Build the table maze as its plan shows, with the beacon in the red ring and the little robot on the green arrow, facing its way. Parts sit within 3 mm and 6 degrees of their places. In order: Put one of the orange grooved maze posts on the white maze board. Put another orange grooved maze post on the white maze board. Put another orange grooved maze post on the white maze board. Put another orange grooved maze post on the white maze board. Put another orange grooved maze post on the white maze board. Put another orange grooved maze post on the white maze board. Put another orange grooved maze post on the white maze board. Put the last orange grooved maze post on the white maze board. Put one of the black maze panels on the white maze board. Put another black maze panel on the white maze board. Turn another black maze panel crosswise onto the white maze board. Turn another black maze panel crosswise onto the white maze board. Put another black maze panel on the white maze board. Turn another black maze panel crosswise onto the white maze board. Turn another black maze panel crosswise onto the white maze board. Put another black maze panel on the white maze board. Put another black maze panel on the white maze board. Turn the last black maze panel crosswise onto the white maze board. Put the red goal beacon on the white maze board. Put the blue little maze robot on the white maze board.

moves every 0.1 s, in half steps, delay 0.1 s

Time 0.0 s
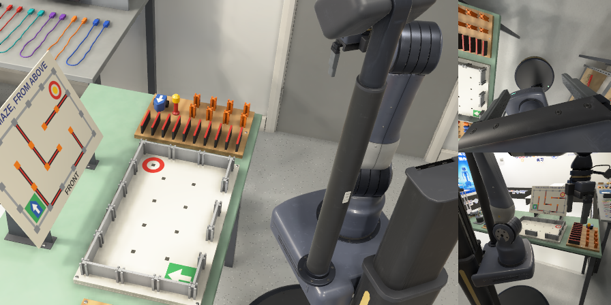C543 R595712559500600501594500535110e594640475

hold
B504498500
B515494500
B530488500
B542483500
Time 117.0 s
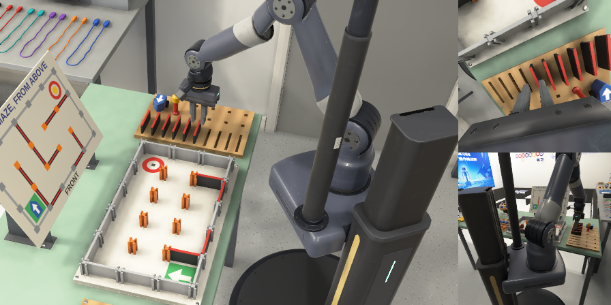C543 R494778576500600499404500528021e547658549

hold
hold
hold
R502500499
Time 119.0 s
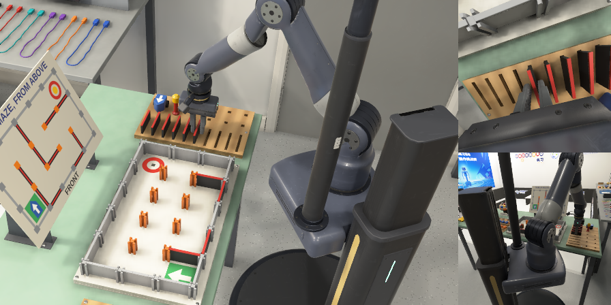C543 R494788577499600500402499520008e541664552

hold
hold
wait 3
R503478501
R503456496
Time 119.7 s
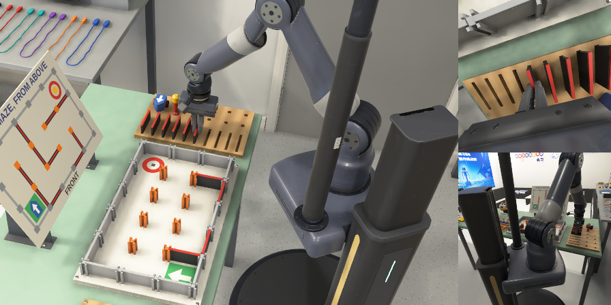C543 R494788577500600500402500520006e541664552

R501434481
R498424462
R497430438
R495448417
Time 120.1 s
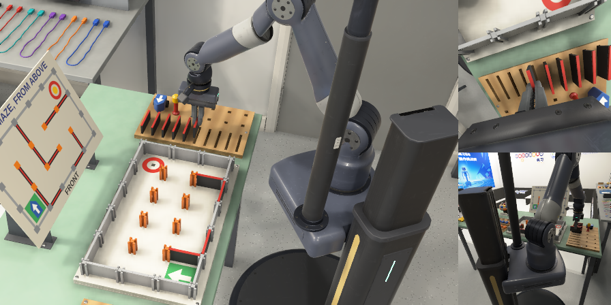C543 R494776573499600500402499520006e548657547

R495466403
R494478399
R493488397
R493492395
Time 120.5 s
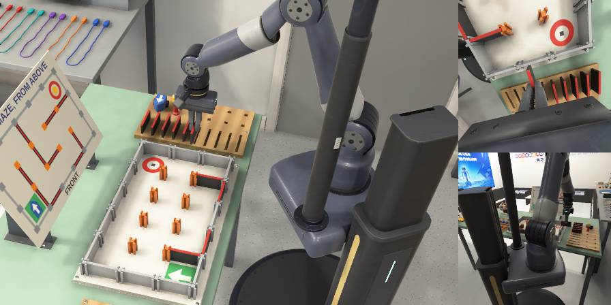C543 R492767551500600500402499520006e553651533

R493496395
R493500395
R493500395
R493500395
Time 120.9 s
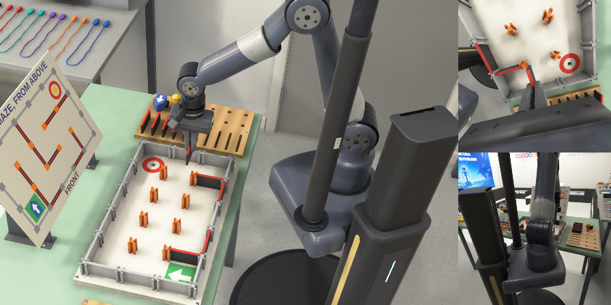C543 R490767527500600500402500520006e552651524

R493498397
R493500397
R493502400
R492504407
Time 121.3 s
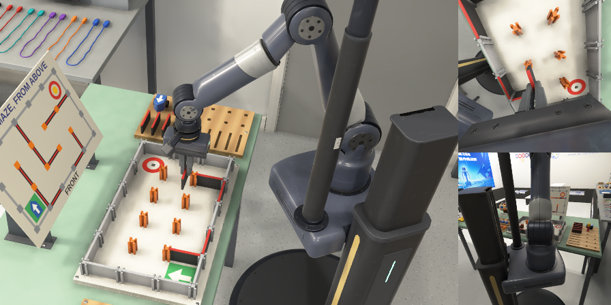C543 R489767507500600500402500520006e551651517

R495514430
R498522458
R500516482
hold
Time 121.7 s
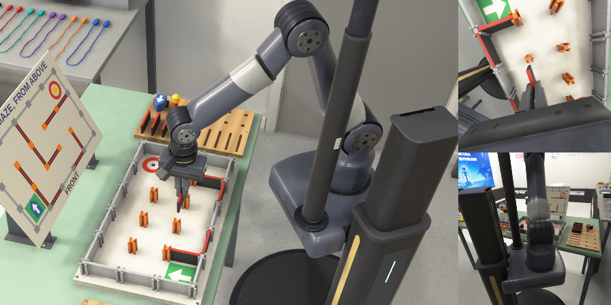C543 R487770492500600500402500520006e548654509

hold
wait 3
R502498504
hold
R501498502
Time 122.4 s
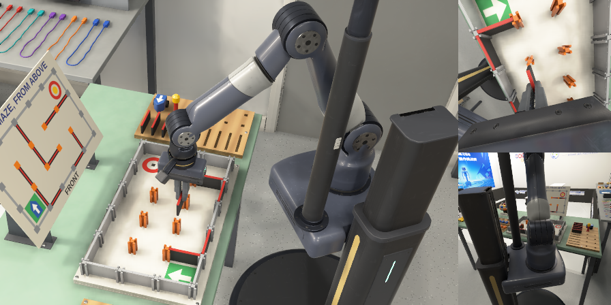C543 R487770491500600500402500520006e548655509

hold
hold
R501506502
R501514502
R501520502498500501500
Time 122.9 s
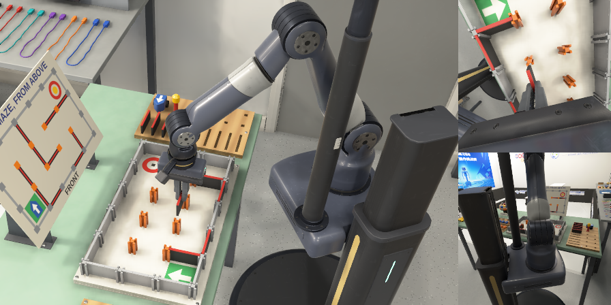C543 R487772491500600500402500520006e547655509

R503524501
R503534501
R503542501
R501542502
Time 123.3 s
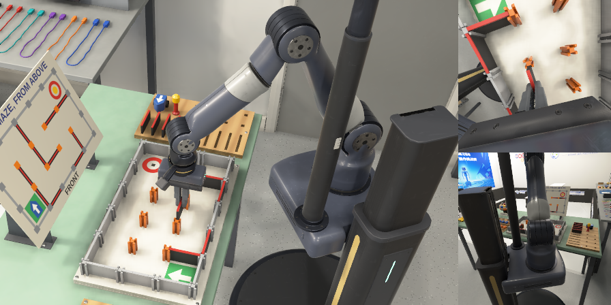C543 R487779491499600499402500520006e543658508

R501534502
R503522501
R503512501
hold
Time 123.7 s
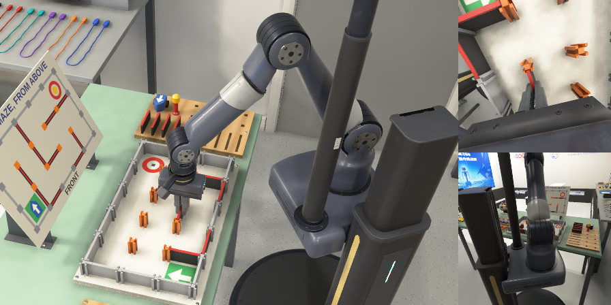C543 R487785491499600499402499521006e539661507

hold
R501502502500500500515
hold
hold
hold
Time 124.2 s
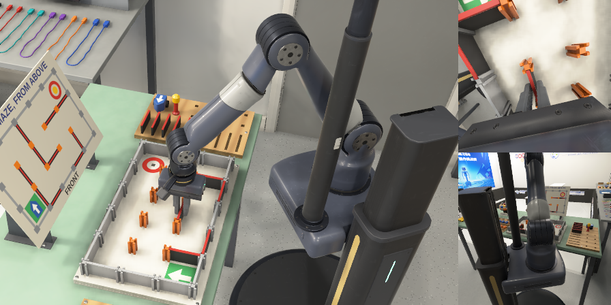C543 R487785492499600499402500520017e539661507

R502490499
R500478500
R502464504
R502452508
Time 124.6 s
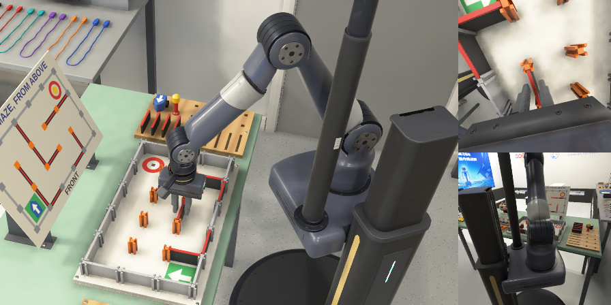C543 R487783491499600499402499521021e540660507

R501454529
R500468561
R502484585
R500494595
